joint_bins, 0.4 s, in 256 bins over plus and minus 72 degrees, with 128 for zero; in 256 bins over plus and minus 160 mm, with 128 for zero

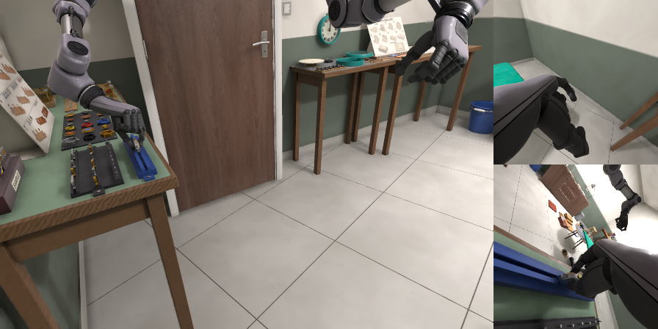R joints -30 58 93 115 -48 -116, 288 -439 903, 33 9 -94, 19 97 16, 0, tips 15 38 124, 21 56 125, 5 45 63, -12 43 56, -28 40 51. L joints 33 0 75 42 -83 -2, 608 106 1056, -28 -57 -77, -93 35 7, 32, tips 15 -14 109, 24 -79 111, 5 -43 74, -11 -40 66, -27 -38 59. Torso joints 633. Base. Camera 1064 -370 1197, -85 26 -47, 32 94 -6

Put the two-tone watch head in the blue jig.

129 126 126 126 126 128 0 128 128 128 128 128 128 128 128 128 128 128 128 128 128 128 128 128 128 128 128 128 86 128 128 128 128 128 128 128 128 128 128 128 128 128 128 128 128 128 128 128
